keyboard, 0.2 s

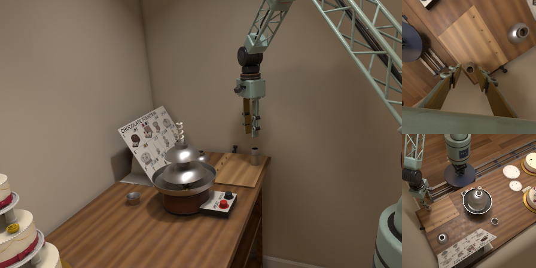R 201 473 1346, 0 100 -1, -40 1 92, 51. Camera 665, -2 33 94, 100 7 0

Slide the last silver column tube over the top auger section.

> d11 f21 w11
